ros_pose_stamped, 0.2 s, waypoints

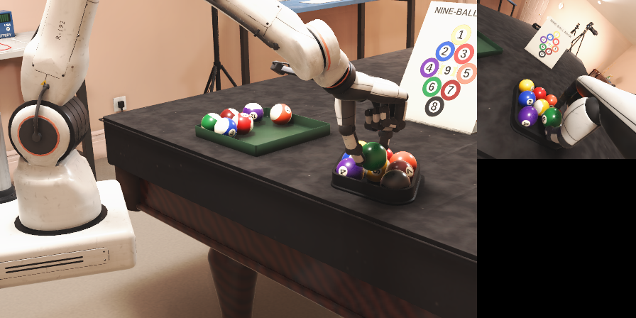R 663 -54 91, 19 9 -98, 89 41 21, 30, tips 21 32 176, 21 101 178, 9 64 89, -14 60 79, -31 60 72. Camera 96 -1301 534, 22 92 -32, 97 -25 -5
pose: {position: {x: 0.6632, y: -0.0536, z: 0.0907}, orientation: {x: 0.536, y: 0.838, z: 0.090, w: 0.053}}
gripper: {position: 0.0299}
thumb: {thumb_x: 0.0212, thumb_y: 0.0315, thumb_z: 0.1762}
index: {index_x: 0.0210, index_y: 0.1011, index_z: 0.1776}
middle: {middle_x: 0.0091, middle_y: 0.0643, middle_z: 0.0890}
ring: {ring_x: -0.0140, ring_y: 0.0604, ring_z: 0.0794}
little: {little_x: -0.0312, little_y: 0.0600, little_z: 0.0723}

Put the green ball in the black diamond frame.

pose: {position: {x: 0.6620, y: -0.0520, z: 0.0843}, orientation: {x: 0.536, y: 0.838, z: 0.090, w: 0.053}}
gripper: {position: 0.0147}
thumb: {thumb_x: 0.0232, thumb_y: 0.0564, thumb_z: 0.1702}
index: {index_x: 0.0238, index_y: 0.0775, index_z: 0.1719}
middle: {middle_x: 0.0092, middle_y: 0.0643, middle_z: 0.0889}
ring: {ring_x: -0.0142, ring_y: 0.0607, ring_z: 0.0790}
little: {little_x: -0.0306, little_y: 0.0599, little_z: 0.0724}
